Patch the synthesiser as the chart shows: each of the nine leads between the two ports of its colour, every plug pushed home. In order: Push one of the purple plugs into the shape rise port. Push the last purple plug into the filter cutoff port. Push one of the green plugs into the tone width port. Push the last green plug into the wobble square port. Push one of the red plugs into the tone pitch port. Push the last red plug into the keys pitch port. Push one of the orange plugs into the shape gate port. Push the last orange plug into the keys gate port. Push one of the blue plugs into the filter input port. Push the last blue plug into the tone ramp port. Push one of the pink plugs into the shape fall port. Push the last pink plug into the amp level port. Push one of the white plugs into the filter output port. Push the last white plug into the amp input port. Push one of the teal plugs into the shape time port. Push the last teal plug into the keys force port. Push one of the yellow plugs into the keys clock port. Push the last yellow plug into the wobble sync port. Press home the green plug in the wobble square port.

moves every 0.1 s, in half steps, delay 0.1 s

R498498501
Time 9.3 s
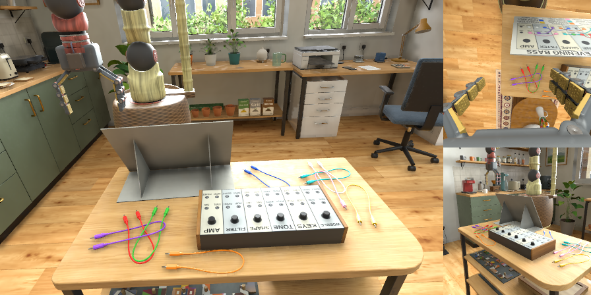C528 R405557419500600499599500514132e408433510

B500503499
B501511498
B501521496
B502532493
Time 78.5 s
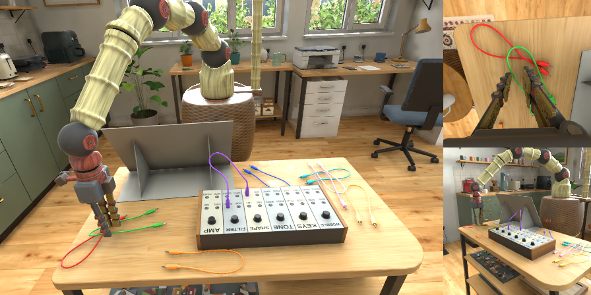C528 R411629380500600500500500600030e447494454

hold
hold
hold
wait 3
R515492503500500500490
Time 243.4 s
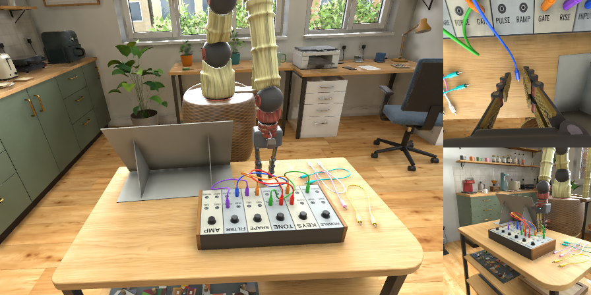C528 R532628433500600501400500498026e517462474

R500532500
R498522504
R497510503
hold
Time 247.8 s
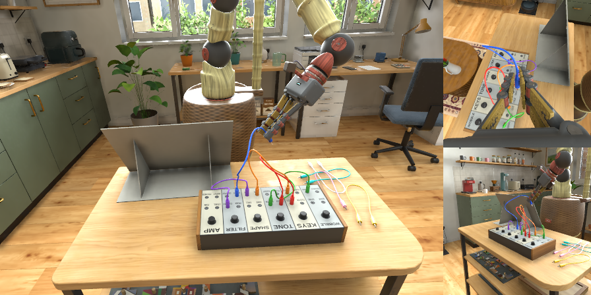C528 R528574410436575483473499596010e528453489

R499598483496528517500
R494590490498518510500
R489580493498512507500
R487570498
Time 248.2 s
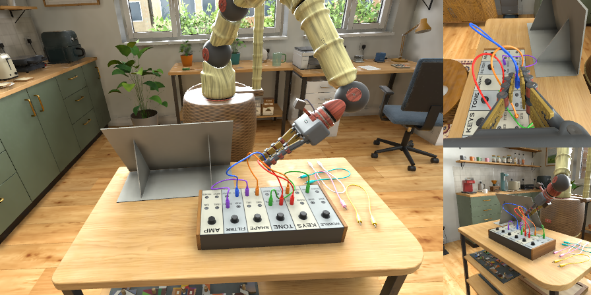C528 R528597405424565497496500600010e539475471

R489564499498502501500
R490552501
R490538501
R493518504
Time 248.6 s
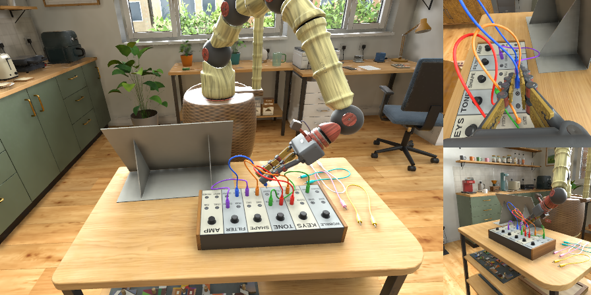C528 R526610405423564499498500600010e542486465

R495504504
hold
hold
hold
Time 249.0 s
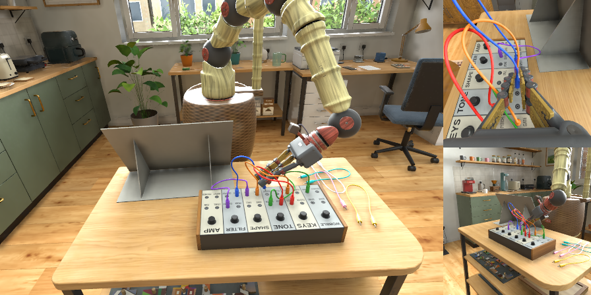C528 R526612405423564498498500600010e542487464

R499504498
R499512498
R497516500
R498512501
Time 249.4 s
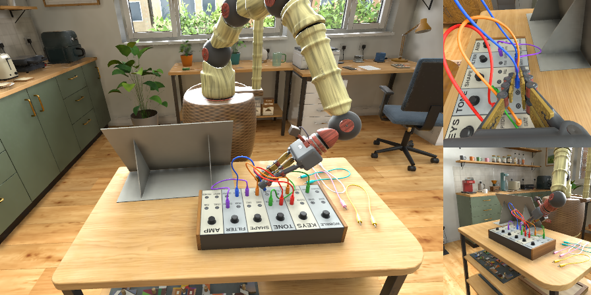C528 R526614404423564499498500600010e542489464

R498504501
hold
hold
R498498501
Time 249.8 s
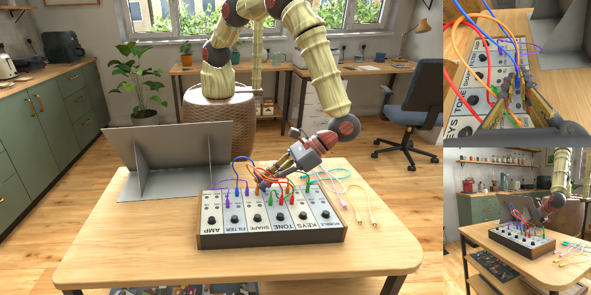C528 R526615404423564498498500600010e543490463

R498496501
hold
R500500503
R500502503
R501504502
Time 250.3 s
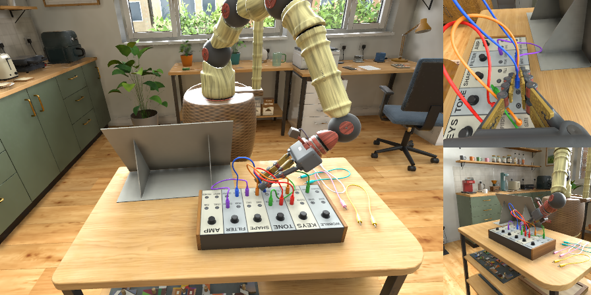C528 R526615404423564498498500600010e542490463

R501506502
R503508503500500497500
R504510502500500494500
R507510502501500492500
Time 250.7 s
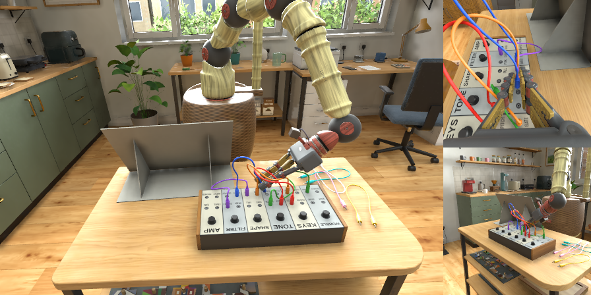C528 R526615404423563499498500600010e543491463

R507510502500500487500
R507510502499500480500
R504508502499500477500
R503506503499500477500
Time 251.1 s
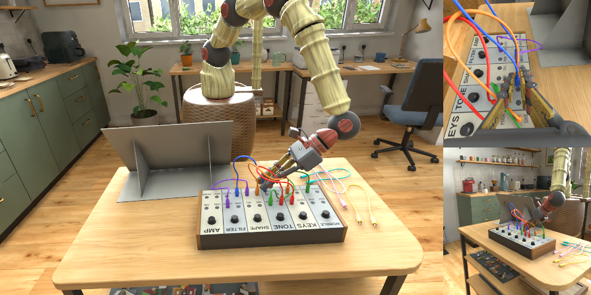C528 R527615404427569499498500600011e541488463

R504504502499500477500
R507504502500500479500
R507502502500500479500
R505502503501500476500
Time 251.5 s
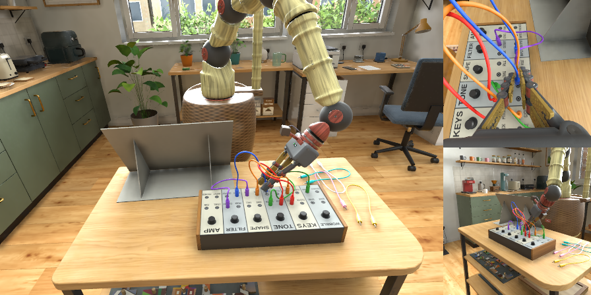C528 R528616404438578499498500600011e537482465

R503502503501500476500
R498500504499500477500
R500498503500500479500
R501498502500500482500
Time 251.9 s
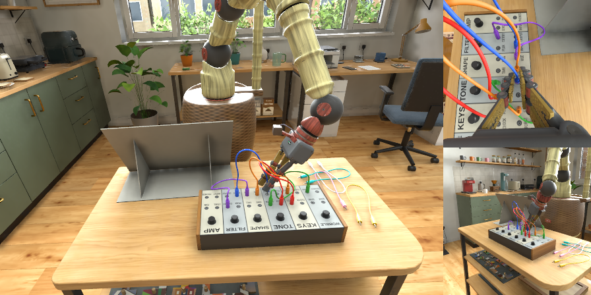C528 R528616404450586499498500600011e531477466

R501498502500500487500
hold
hold
R504498502499500498490
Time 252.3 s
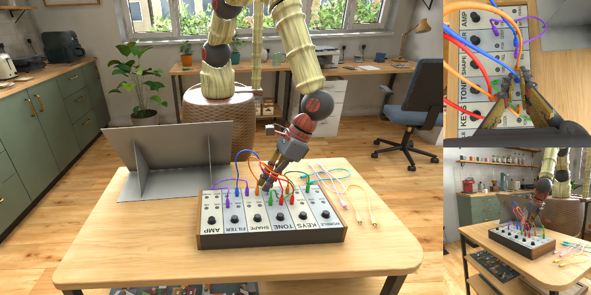C528 R528616404457590499498500600011e528474467

R503504503500500500500
R503508503500500503500
R503514503500500503500
R500516503500500503500
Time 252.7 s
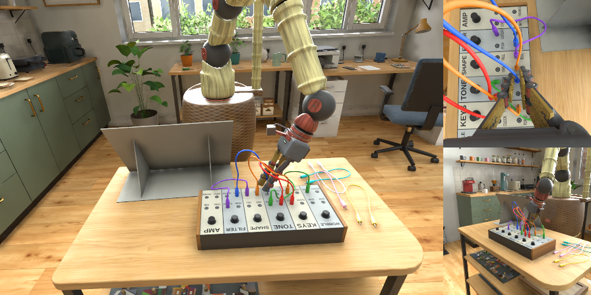C528 R528616404455589499498500600011e529475467

R500518503
R500518503500500500500
R500518503500500500500
R500520503500500500500
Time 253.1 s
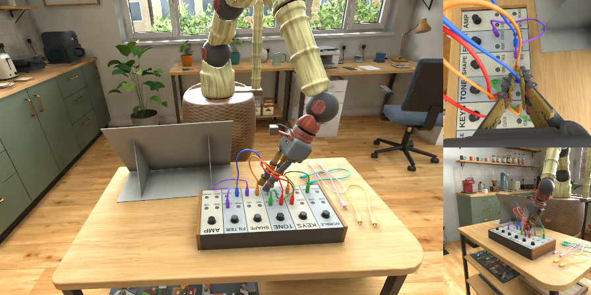C528 R528616404453588499498500600010e530476466

R500518503498500501500
R500518503498500501500
hold
hold
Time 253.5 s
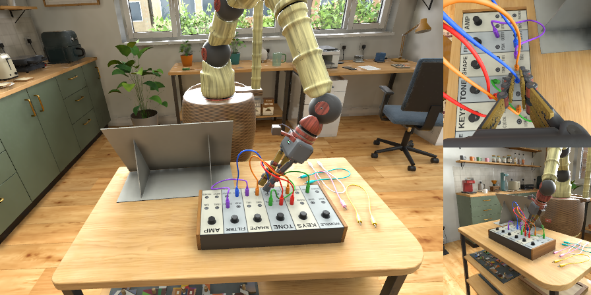C528 R529616404450587499499500600010e532478466

R498518504
R498520504499500498500
R497520505
hold
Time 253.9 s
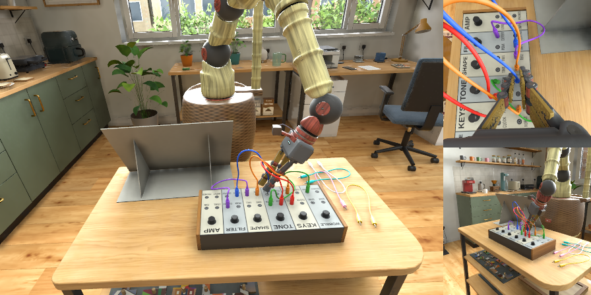C528 R529616404449586499499500600010e532478466

R494520505
R494520505500500494500
R494516505499500493500
R494510505499500493500
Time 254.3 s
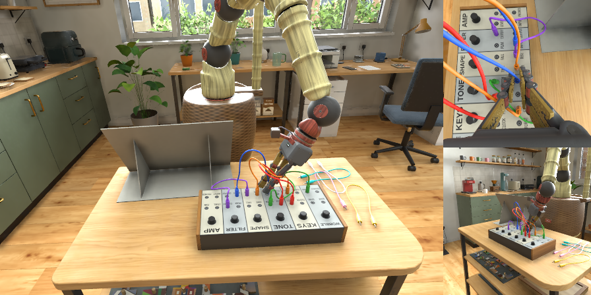C528 R529618404451587500499500600010e531478466

R494512505
R494516505500500494500
R494514505500500494500
hold
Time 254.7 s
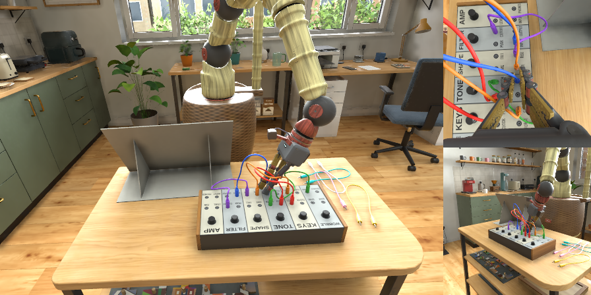C528 R528619404455589499499500600010e530477466

hold
R494512505
R494516505
R494518505
R494520505
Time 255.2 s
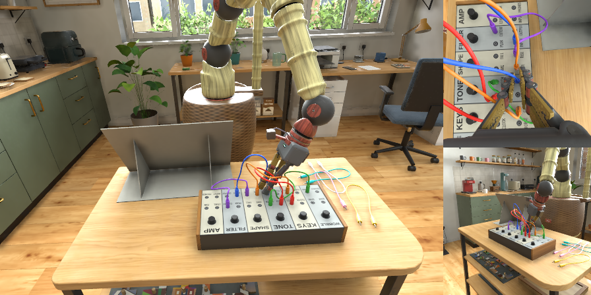C528 R528619404456590499499500600010e529477466

hold
hold
R495508507502500499516
R495498507
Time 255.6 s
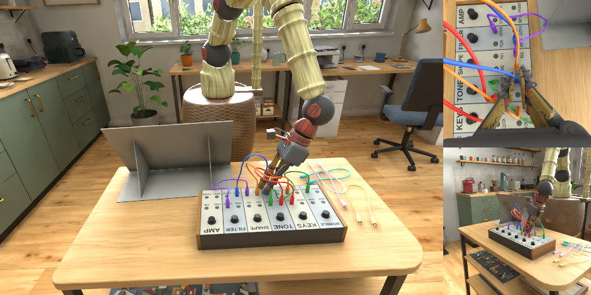C528 R528619404456590499499500600010e529477465

R495496507
hold
hold
R497494505
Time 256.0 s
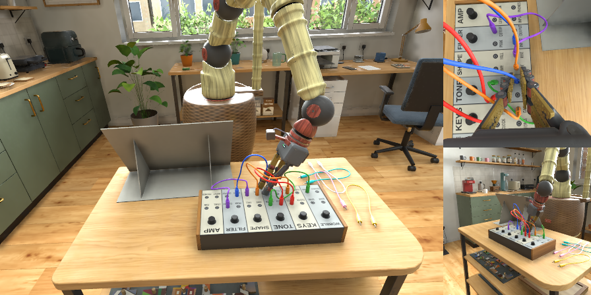C528 R528619404456590500499500600017e529476466

R500486503
R503474500
R506460500
R507454502
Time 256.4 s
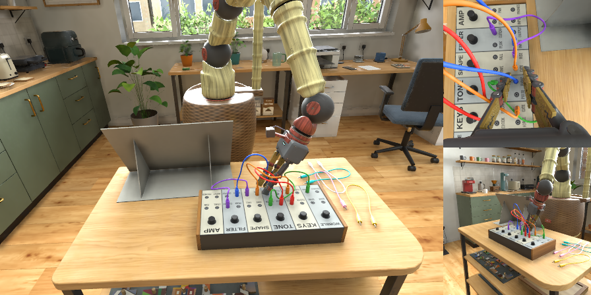C528 R528617405456590500499500600026e529475467

R503468503
R500486503
R498498501500500500500
hold
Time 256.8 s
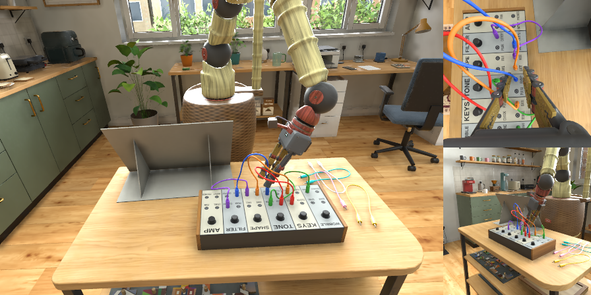C528 R529611405456590500499500600026e528471469

hold
R497496503
hold
R501486502
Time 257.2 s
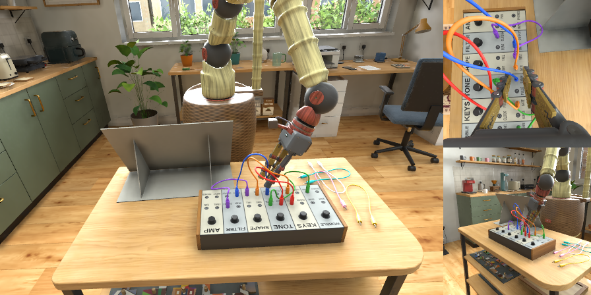C528 R529611405456590499498500600026e528471469

R507470502
R515444503
R521420503
R523398502
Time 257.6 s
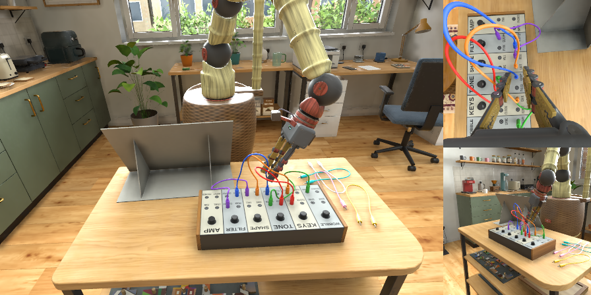C528 R532603405456590499498500600026e528468472

R515388503
R511384501500506500500
R514386501500514497500
R537406500499534490500
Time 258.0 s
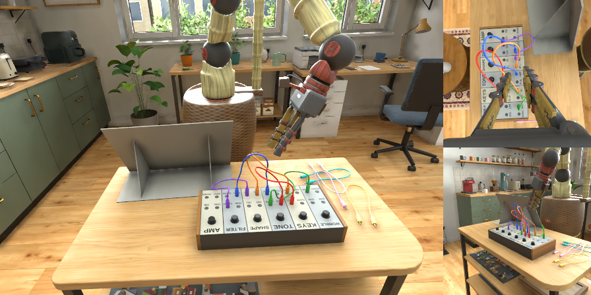C528 R535581405457590500501501600026e525457480

R568436500499558483500
R588468499496576480500
R598490498493584480500
R598514504489586481500
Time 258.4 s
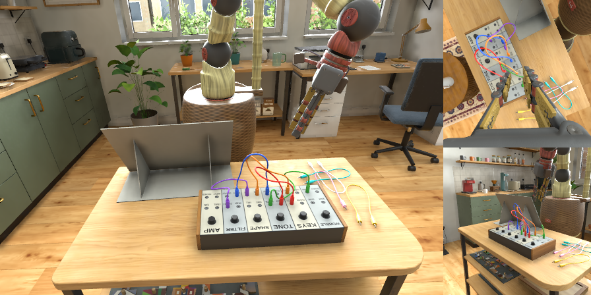C528 R550569405471595513542501591026e525456480

R596536505485584482500
R586560506484574484500
R574580503484564487500
R565594503487556490500
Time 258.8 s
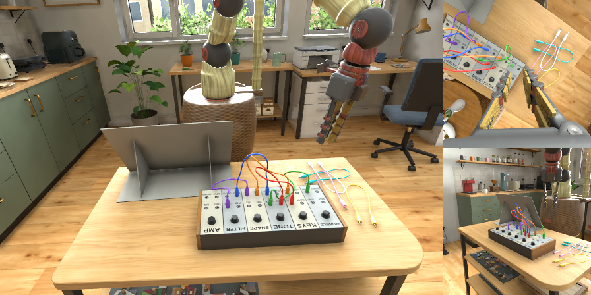C528 R570578405490598514584501554026e529460477

R559598502486550493500
R557600502486548493500
R556598505485548494500
R551598504486544496500
